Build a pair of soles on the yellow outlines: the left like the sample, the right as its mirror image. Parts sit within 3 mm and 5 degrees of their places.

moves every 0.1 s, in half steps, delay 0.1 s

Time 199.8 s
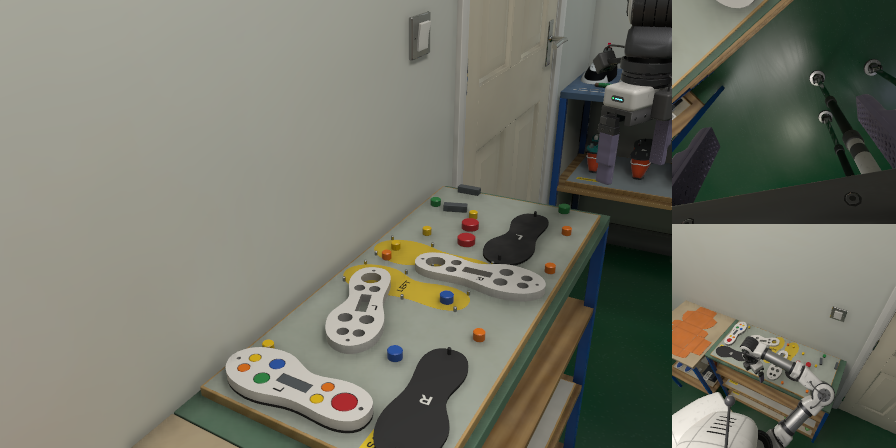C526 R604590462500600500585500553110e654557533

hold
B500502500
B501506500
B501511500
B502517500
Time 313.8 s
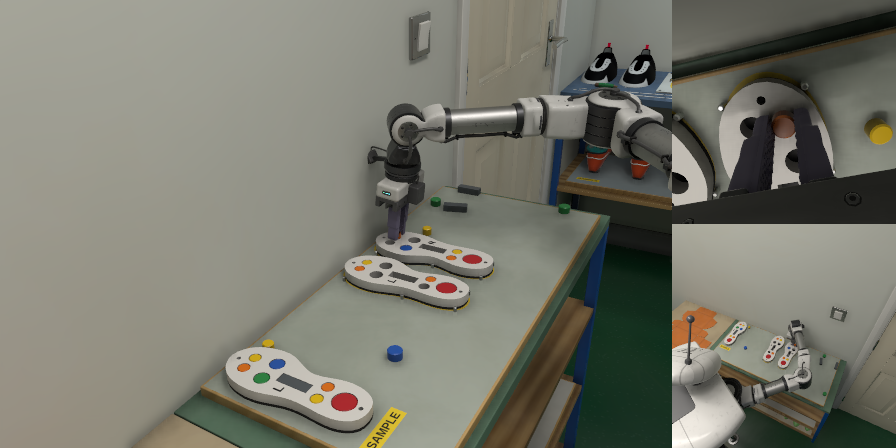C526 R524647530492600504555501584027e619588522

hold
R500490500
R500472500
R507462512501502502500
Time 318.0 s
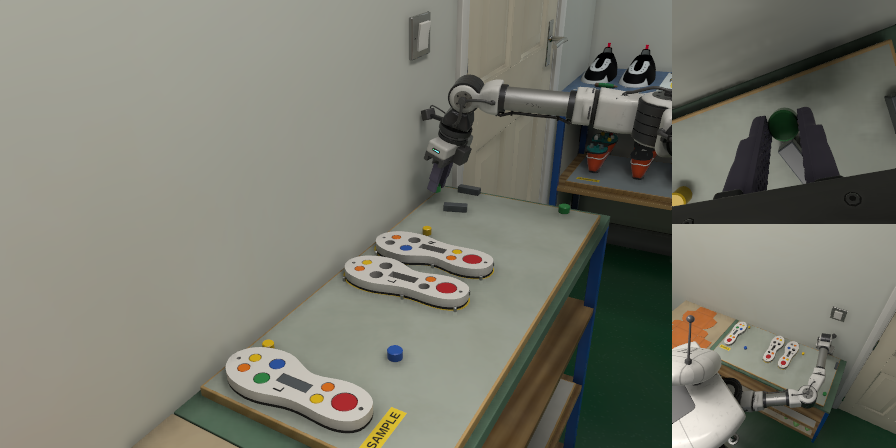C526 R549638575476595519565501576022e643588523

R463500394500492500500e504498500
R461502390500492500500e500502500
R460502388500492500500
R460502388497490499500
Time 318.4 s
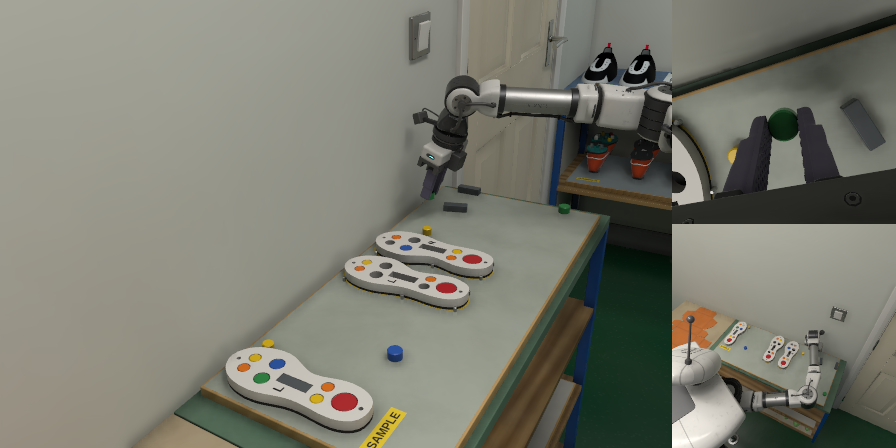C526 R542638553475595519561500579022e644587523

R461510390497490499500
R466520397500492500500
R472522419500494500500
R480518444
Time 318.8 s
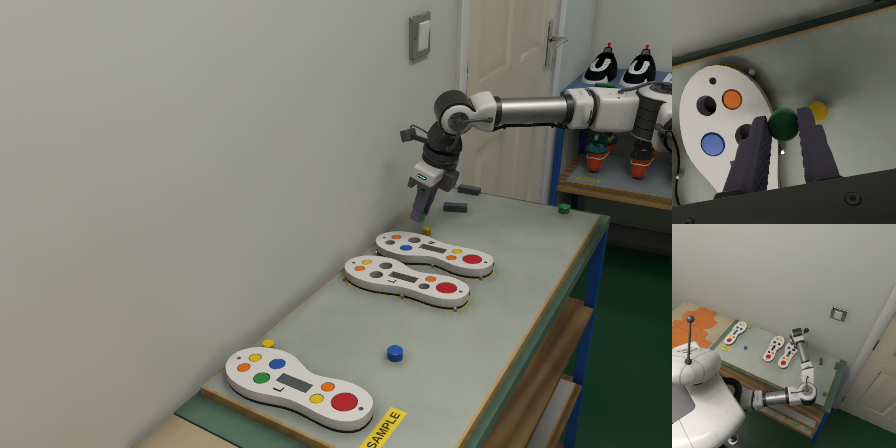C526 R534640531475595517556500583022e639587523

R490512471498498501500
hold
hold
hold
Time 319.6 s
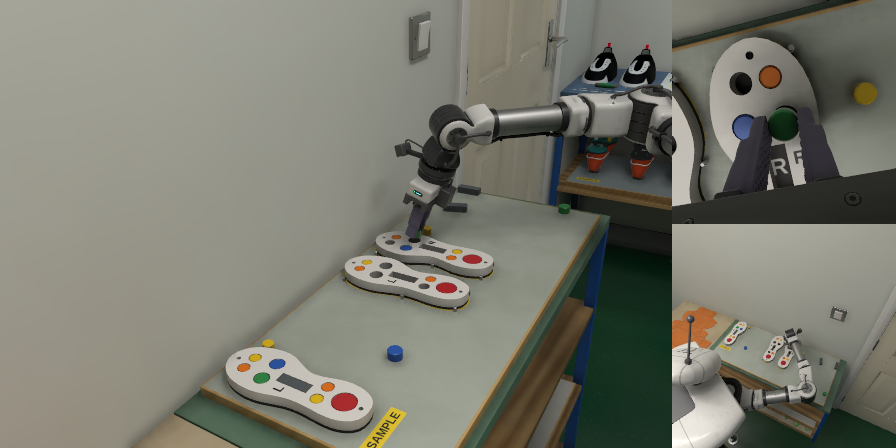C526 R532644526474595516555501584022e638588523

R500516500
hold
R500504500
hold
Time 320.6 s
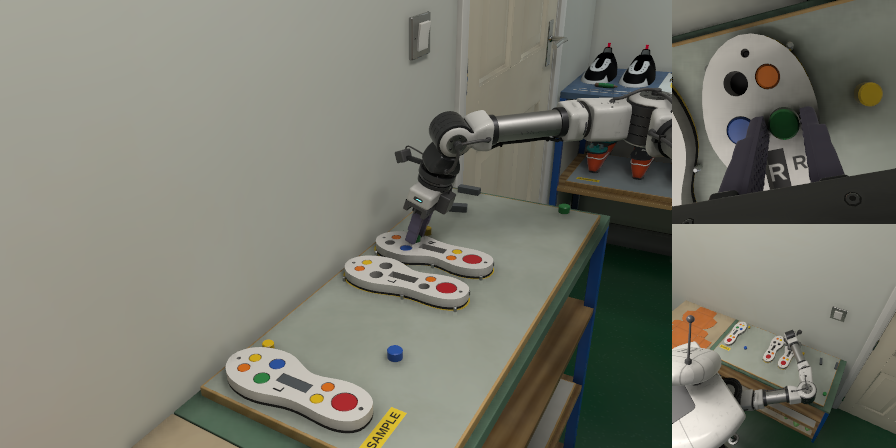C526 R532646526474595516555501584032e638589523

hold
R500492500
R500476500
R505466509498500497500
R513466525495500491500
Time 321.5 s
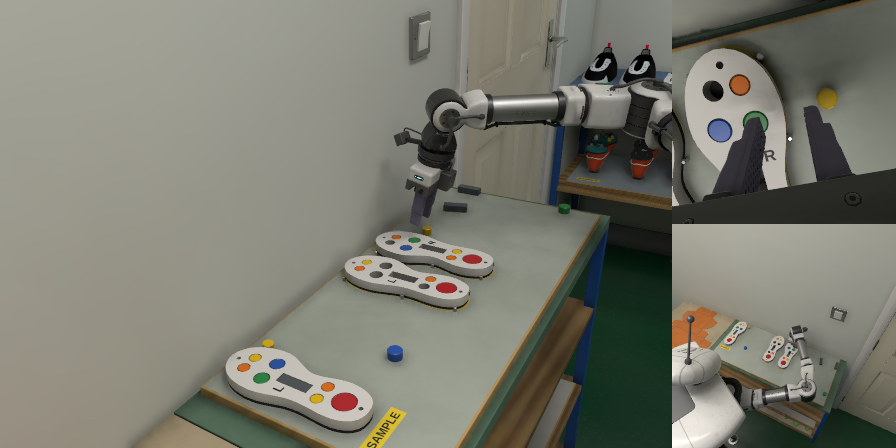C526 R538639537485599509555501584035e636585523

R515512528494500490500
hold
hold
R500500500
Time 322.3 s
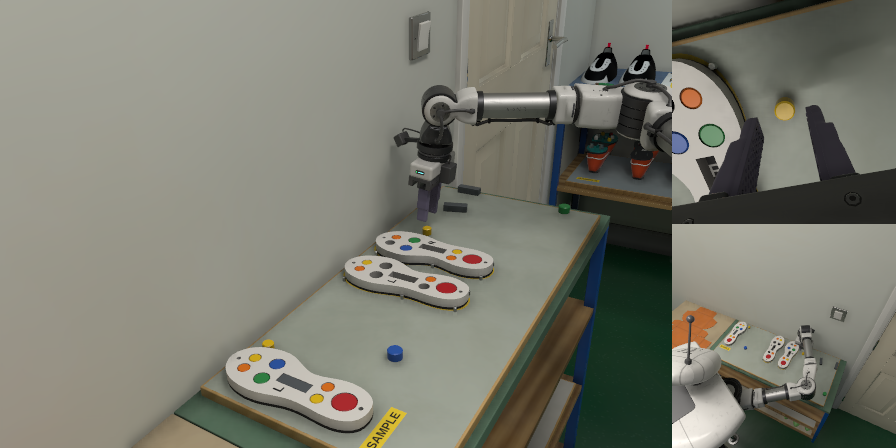C526 R541643542492600504555501584035e634586523

R500530500e501522502
R500528500
R500526500
R500518500
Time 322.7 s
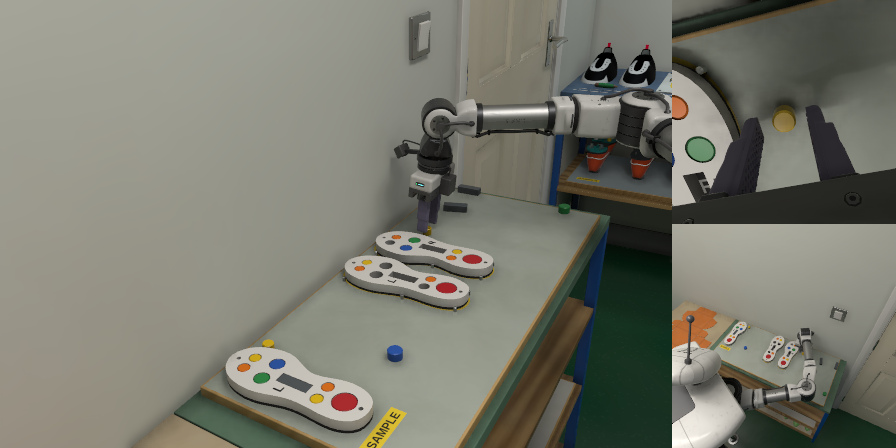C526 R541649542492600504555501584035e634590523

hold
R500502500
R500500500500500500475
hold
hold
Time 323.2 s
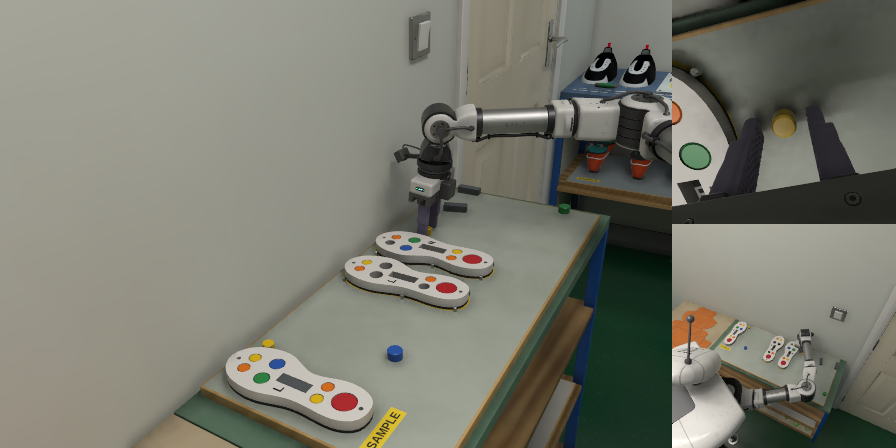C526 R541650542492600504555501584035e634591523

hold
hold
hold
R500498500
R500480500
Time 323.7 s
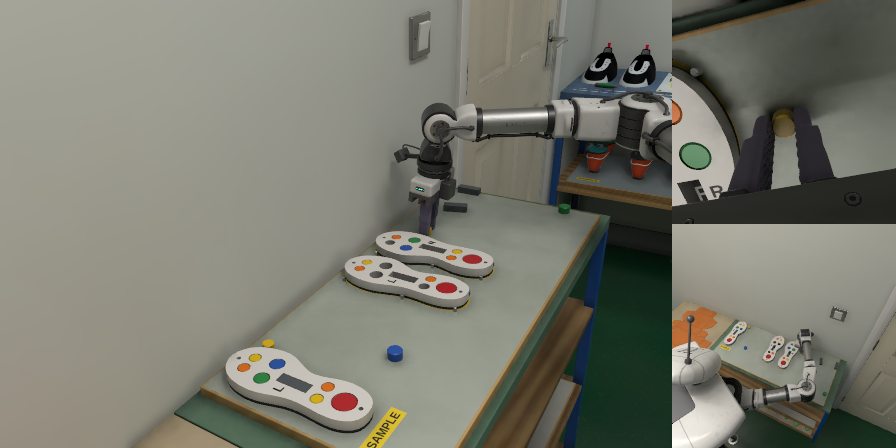C526 R541650542492600504555501584018e634590523

R500460500
R499442498
R491438494
R465458470
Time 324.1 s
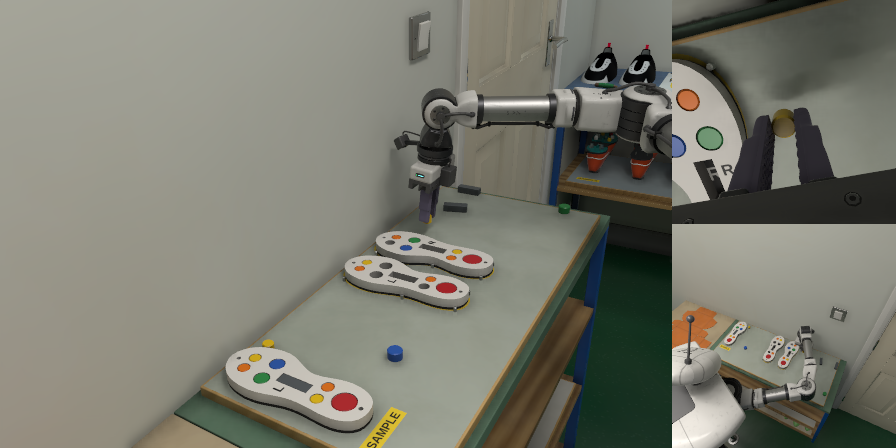C526 R540640541492600504555501584018e634585523

R436486448
R420510434
R422520437
R439522450
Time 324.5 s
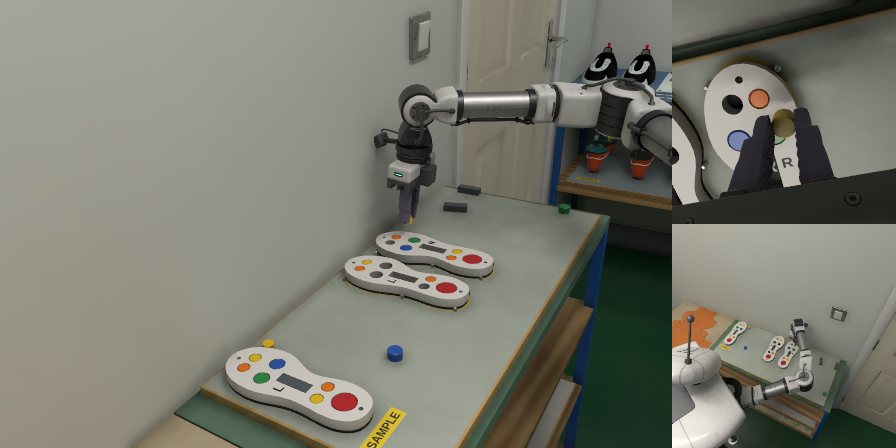C526 R526640529492600504555501584018e621584522

R459518467
R480510482
hold
hold
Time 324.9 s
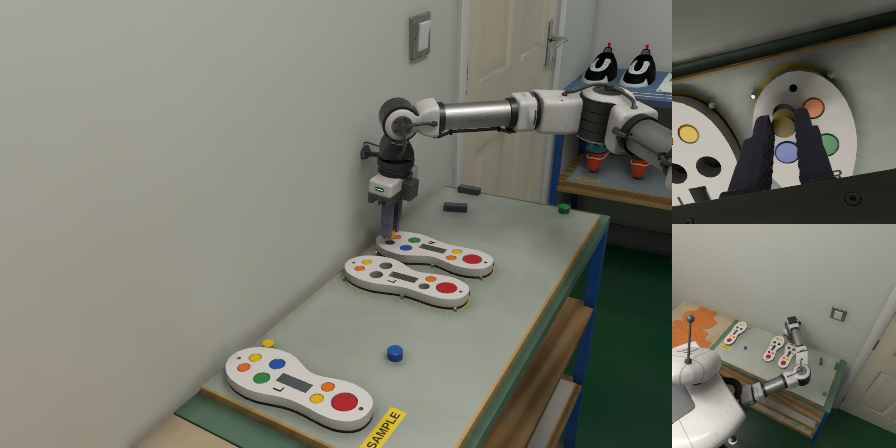C526 R520642525492600504555501584018e615585521

R500500500
R500502500
R500510500
R500518500
R500522500
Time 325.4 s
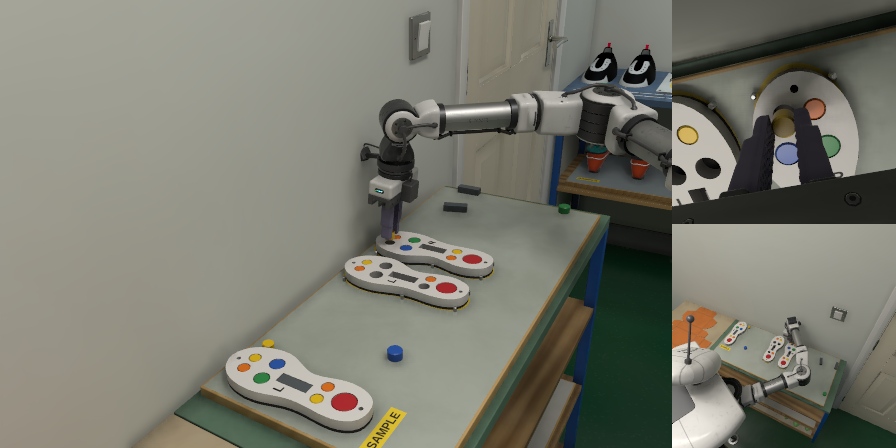C526 R520644525492600504555501584018e615586521

R500520500
hold
hold
R500500500
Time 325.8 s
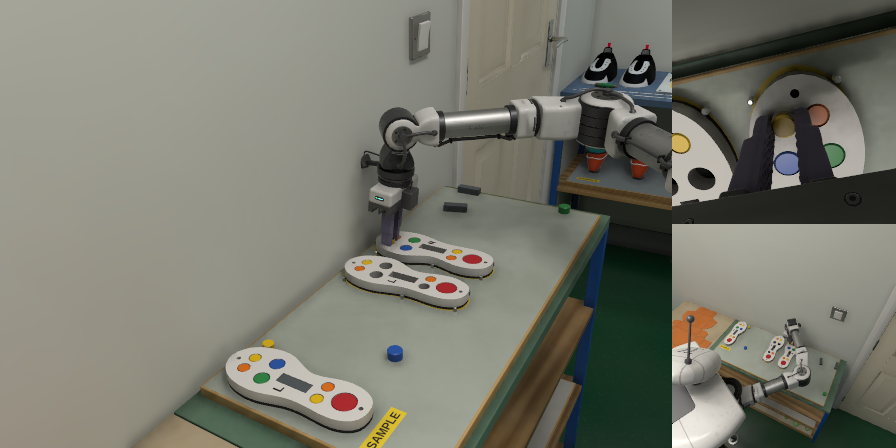C526 R520647525492600504555501584018e615588521

hold
R500500500500500500510
hold
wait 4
R500496500
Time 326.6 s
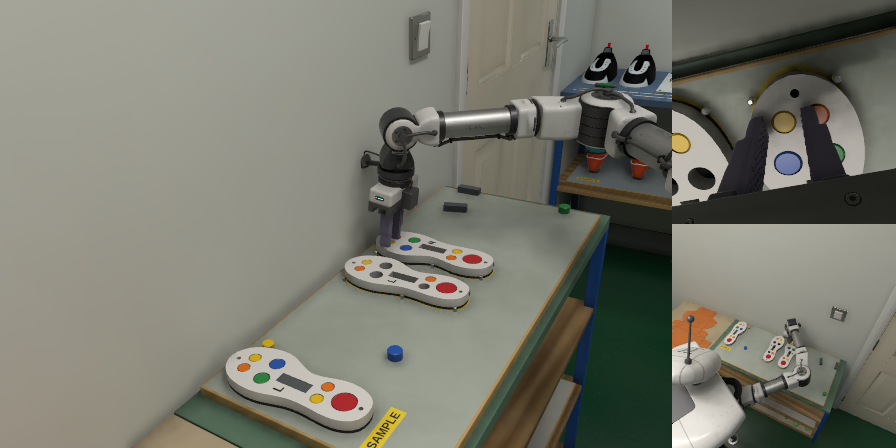C526 R520647525492600504555501584028e615588521

R503478501
R510462501500504500500
R536462506499524498500
R565476510498548497506
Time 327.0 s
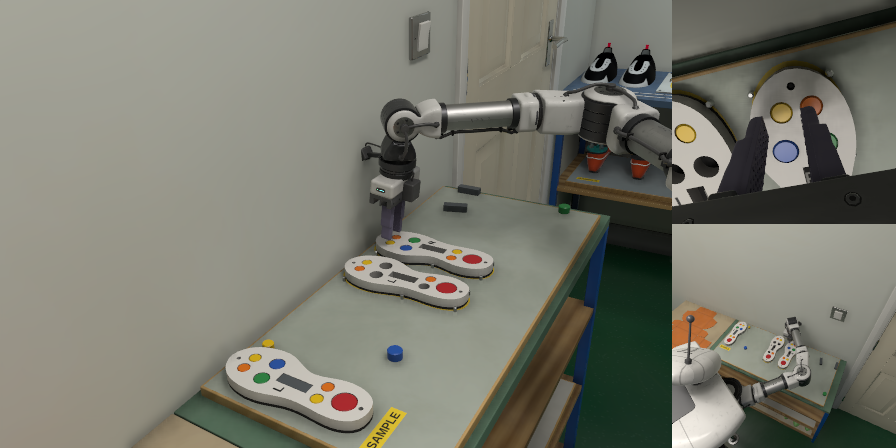C526 R523641525492600505560501580028e618584521

R584488519495568496500
R592496524495574496500
R590500529492578495500
R585502533492578495500e568502501
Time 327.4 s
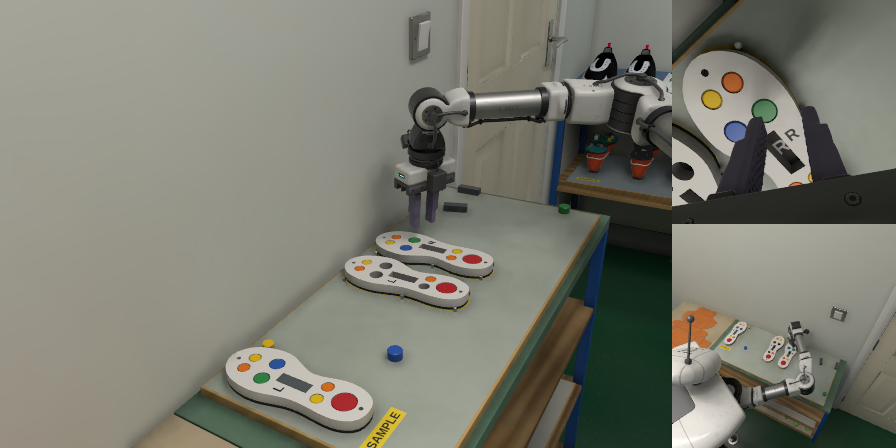C526 R541639530498600504591501540034e633582523

R577500535492578498500
R572500538493576500500
R565500542493578500500
R562502544491578501500
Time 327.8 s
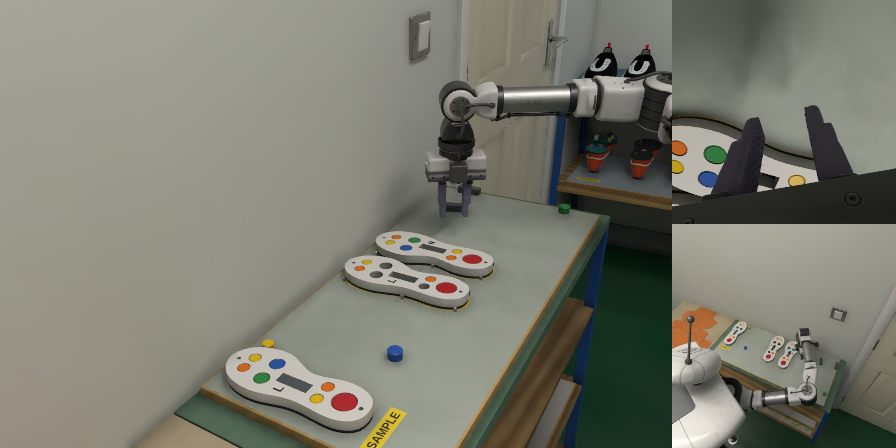C526 R556639538499600499599500486034e645582522

R555500548492578502500
R551500553493576504500
R544500557493576504500
R539500561493578504500
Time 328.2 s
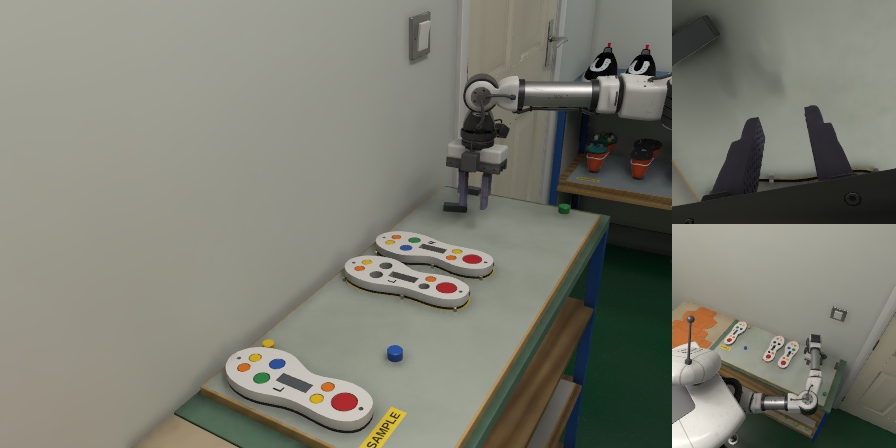C526 R567639548495600494576500436034e655583520

R533500562496578505500
R529500567497578507500
R523500573498576508500
R518500576498576508500
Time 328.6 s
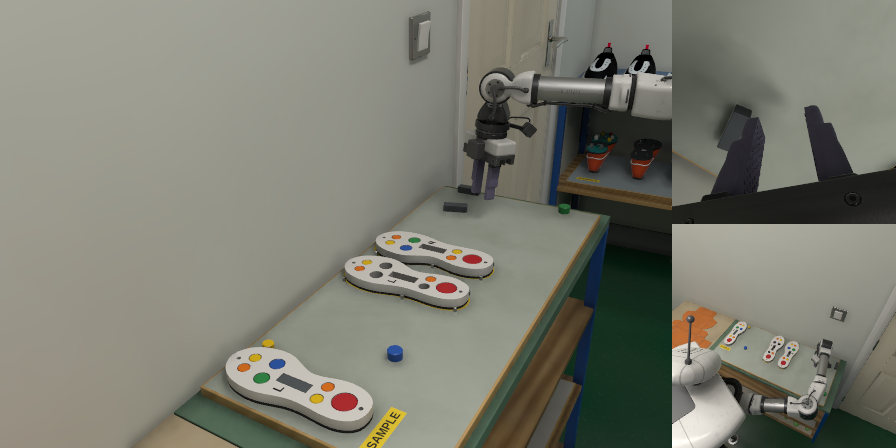C526 R573639562488599496530499405034e658583520

R513500579500576507500
R508500582501578506500
R504504587502576508500
R499508587502574508500
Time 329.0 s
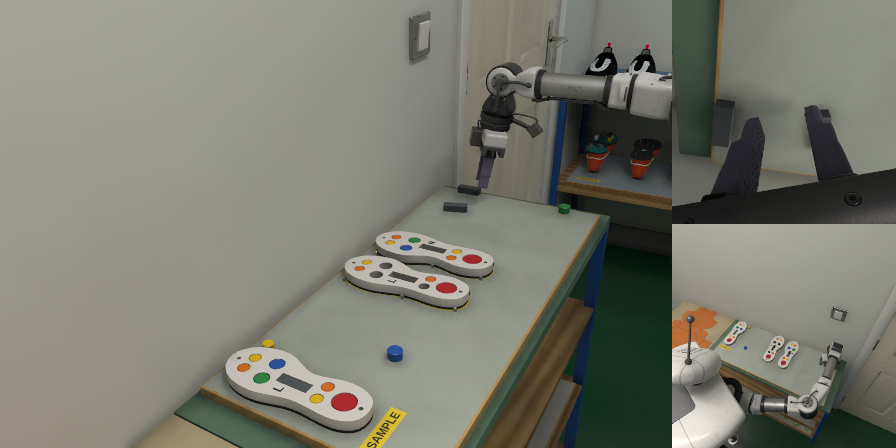C526 R575640579483598503476499403034e655583520

R495510573504560507500
R493510554505542504500
R494506529503522501500
hold
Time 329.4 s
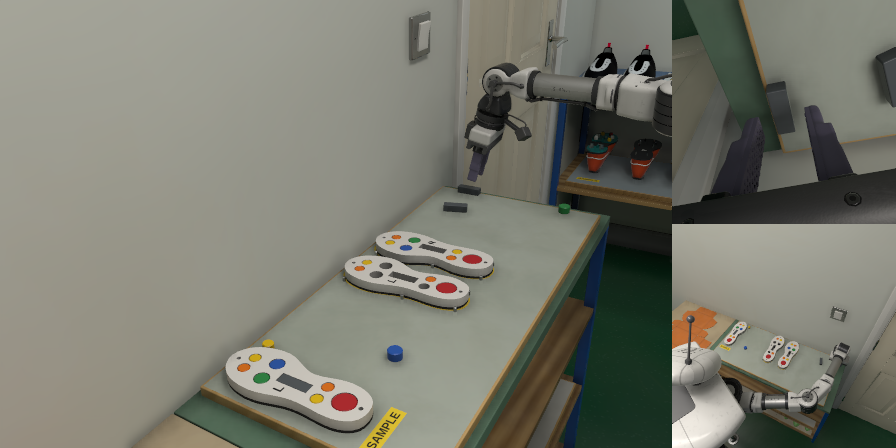C526 R574642591482598511446499416034e649585522

hold
hold
R500514500
R497526499499498503500
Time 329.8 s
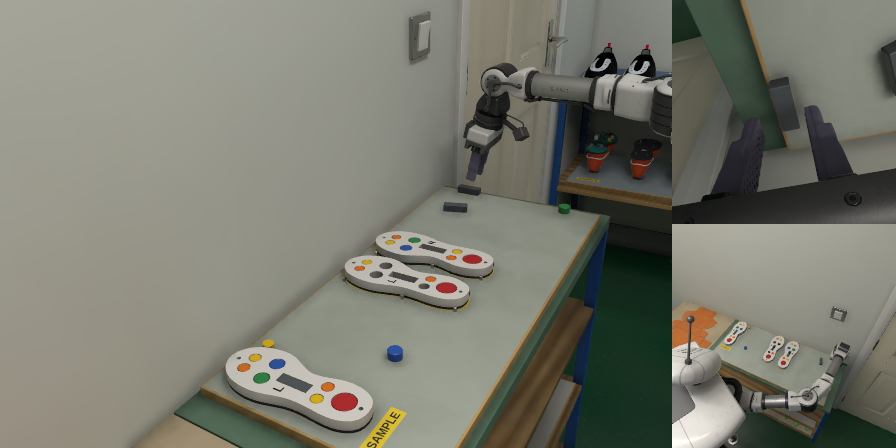C526 R574642591482598511445500416034e649585522

R497532499
R499530498
R500526500
R500522500
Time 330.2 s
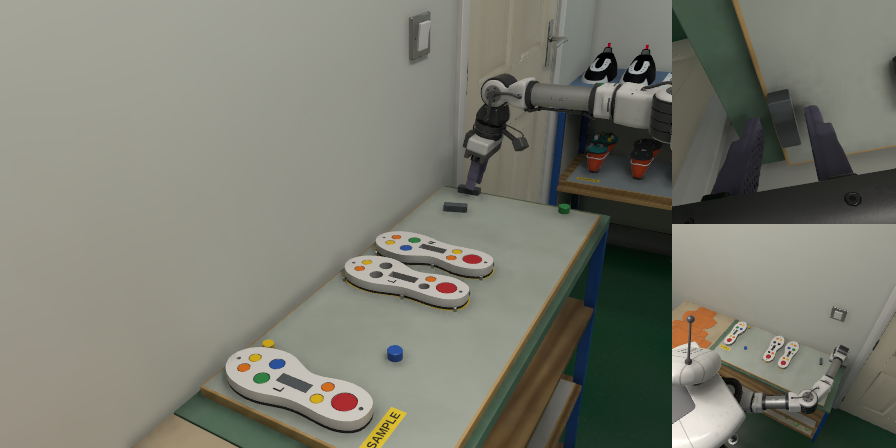C526 R573648591481598510446499416034e649588522

R500514500
hold
hold
R500500500500500500476
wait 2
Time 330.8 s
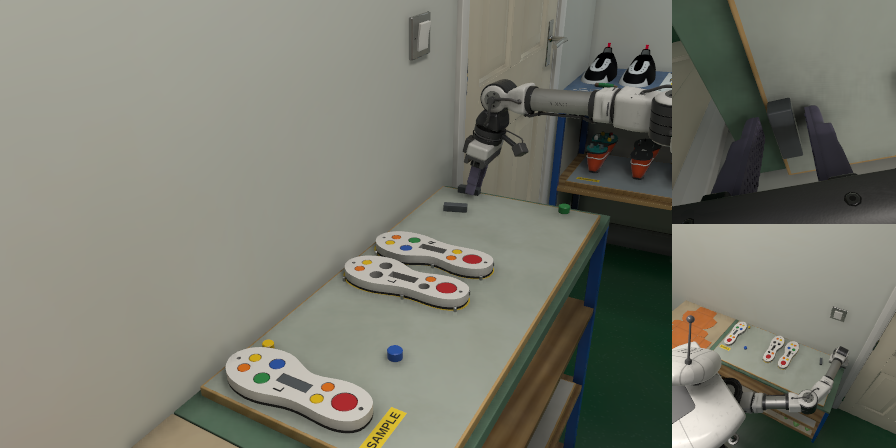C526 R574650591481598510446499416034e649589522

hold
hold
hold
R500496500
R500480500
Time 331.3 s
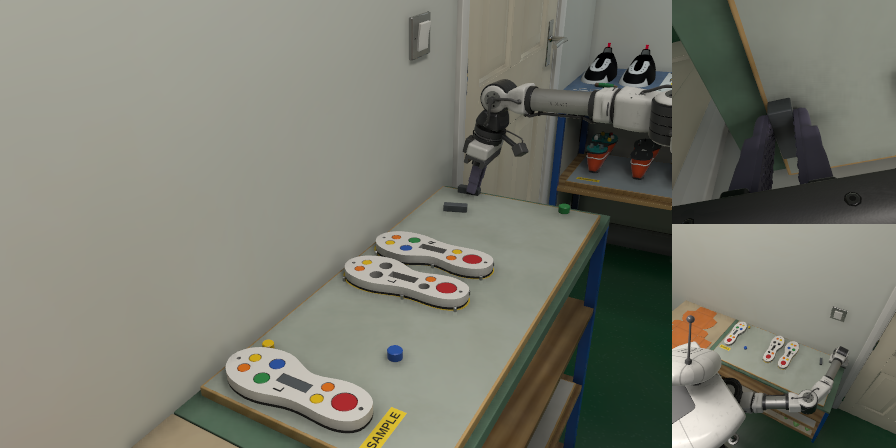C526 R573650591481598510446499416017e649589522

R499460498
R498444497
R494440487
R483456457
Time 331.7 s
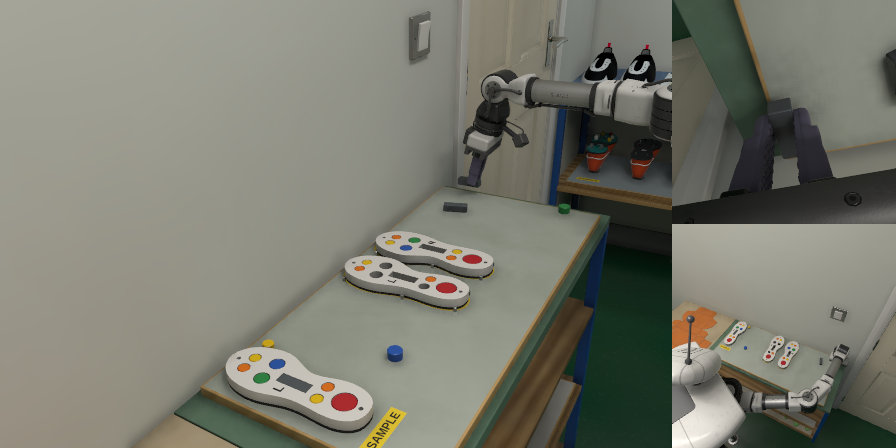C526 R573642591481598511446499416017e650584522

R473478425
R466496406
R463500401
R460502400
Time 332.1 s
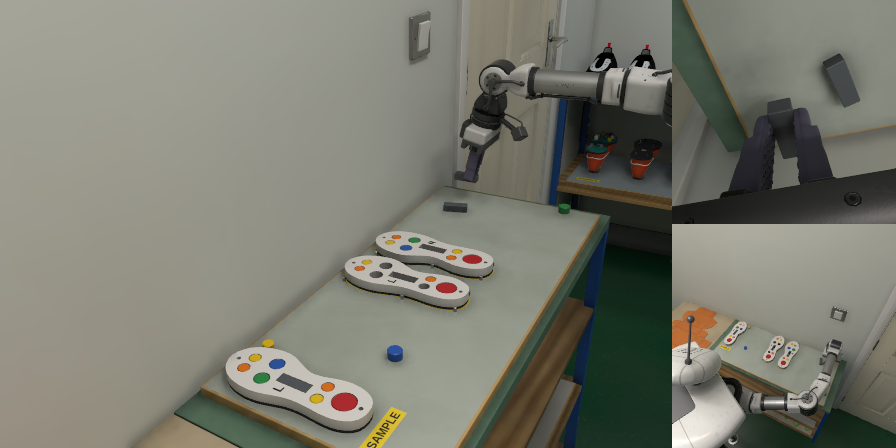C526 R568637575481598511446499416017e655580520

R459500398500502500500
R458500399
R458500399
R456502400
